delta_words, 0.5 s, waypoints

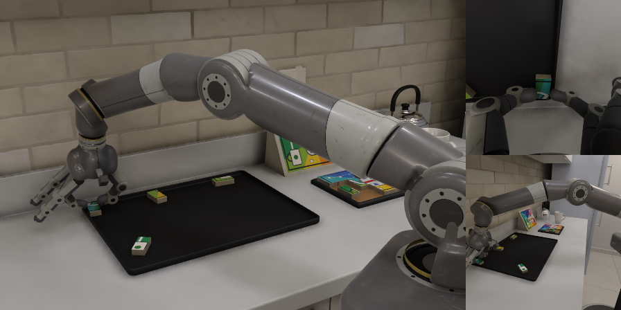R -345 541 1201, -15 96 24, -91 -4 -42, 21, tips 0 -23 157, 30 124 157, 0 22 160, -30 125 157. Base. Camera 562, 0 33 94, 100 1 0

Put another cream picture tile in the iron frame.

R right 5 down 2 away 2 tipaway 0 open 1t500498503i500501500m500501499r500500500 B500500500
